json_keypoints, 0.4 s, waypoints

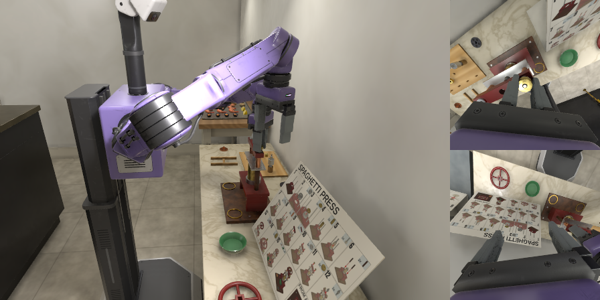R 439 -313 411, 0 0 -100, -41 91 0, 94. L 465 -103 276, 0 0 -100, -66 -75 0, 27. Base. Camera 229 -991 673, 11 90 -41, 99 -12 1
{"right": {"points": [439.4, -312.5, 531.3, 462.3, -364.7, 411.3, 416.1, -260.5, 411.3]}, "left": {"points": [464.2, -103.1, 396.5, 449.2, -120.9, 276.4, 480.1, -85.6, 276.5]}, "base": [0.0, 0.0, 0.000]}

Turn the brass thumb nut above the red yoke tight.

{"right": {"points": [438.7, -311.7, 531.7, 461.6, -364.0, 411.7, 415.4, -259.8, 411.6]}, "left": {"points": [463.1, -102.7, 396.3, 453.5, -105.0, 276.3, 473.1, -101.3, 276.3]}}
